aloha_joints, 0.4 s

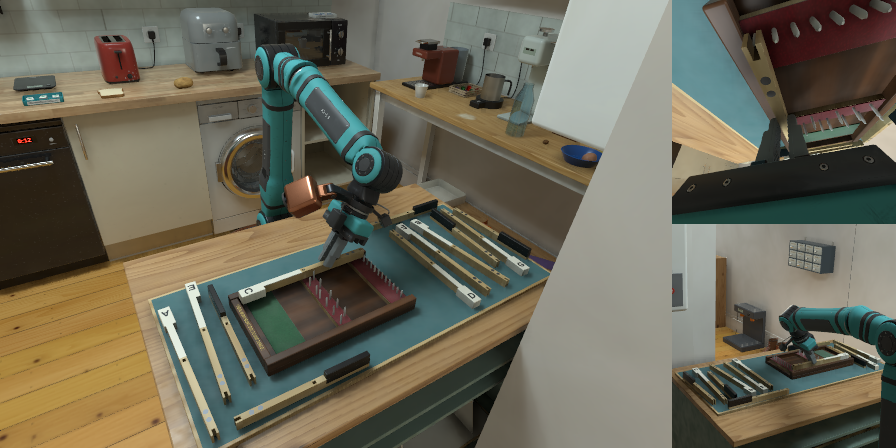R joints -7 1 103 -32 76 95, 678 -38 952, 10 -51 -85, 98 18 1, 12. Camera 1342 -302 1520, -77 33 -55, 36 93 4
[-0.126, 0.014, 1.801, -0.564, 1.326, 1.655, 0.10]

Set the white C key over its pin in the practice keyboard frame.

[-0.127, 0.015, 1.805, -0.565, 1.325, 1.661, 0.00]
